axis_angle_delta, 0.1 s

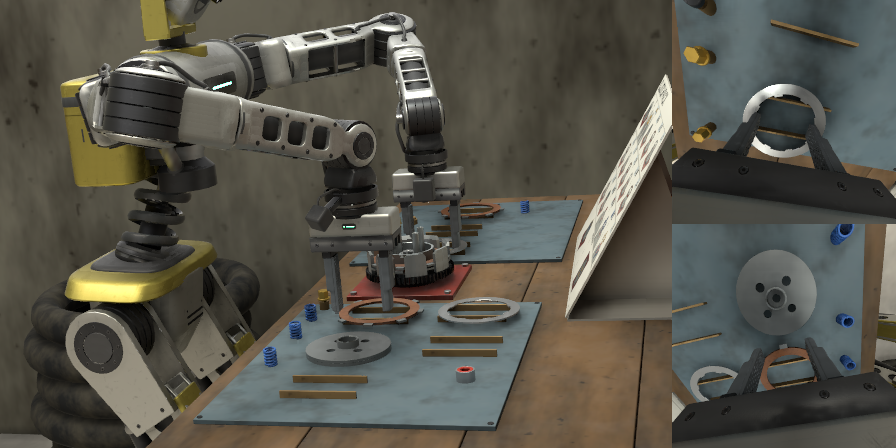R 378 -240 47, 0 0 -100, -100 -1 0, 57. L 383 167 20, 0 0 -100, 100 0 0, 64. Base. Camera 801 -1585 471, -31 93 -22, 95 29 -10

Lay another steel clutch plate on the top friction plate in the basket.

right position: 0.0 0.0 0.0
left position: 0.0 0.0 2.0; gripper: 7.0
